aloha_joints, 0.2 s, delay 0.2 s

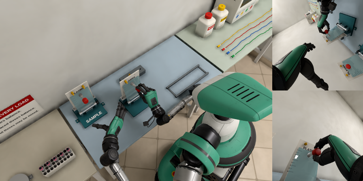R joints 49 5 -77 104 -74 -96 81, 504 60 189, 95 -18 -25, 21 -22 95, 21, tips 15 30 124, 25 65 125, 7 67 125, -10 42 56, -22 41 51. L joints 99 109 -72 121 154 -44 -136, 469 327 326, 95 -18 -25, 19 98 1, 96, tips 15 27 114, 21 -121 115, 4 -122 115, -13 -122 112, -28 -117 92. Torso joints 199. Base. Camera 79 531 1201, 36 -38 -85, -76 -65 -3
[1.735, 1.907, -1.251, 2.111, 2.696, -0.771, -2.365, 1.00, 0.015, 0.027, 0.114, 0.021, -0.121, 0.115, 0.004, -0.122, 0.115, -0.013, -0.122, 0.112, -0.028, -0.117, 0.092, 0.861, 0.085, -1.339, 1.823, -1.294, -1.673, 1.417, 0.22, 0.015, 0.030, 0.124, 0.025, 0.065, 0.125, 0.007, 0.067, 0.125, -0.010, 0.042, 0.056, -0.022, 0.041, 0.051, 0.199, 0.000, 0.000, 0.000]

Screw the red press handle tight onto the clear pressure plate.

[1.735, 1.907, -1.251, 2.113, 2.695, -0.769, -2.365, 1.00, 0.015, 0.028, 0.113, 0.021, -0.121, 0.115, 0.004, -0.122, 0.115, -0.013, -0.123, 0.112, -0.029, -0.118, 0.092, 0.897, -0.145, -1.288, 1.581, -1.274, -2.003, 1.939, 0.07, 0.018, 0.051, 0.116, 0.022, 0.054, 0.122, 0.006, 0.055, 0.121, -0.010, 0.042, 0.056, -0.021, 0.040, 0.051, 0.199, 0.000, 0.000, 0.000]
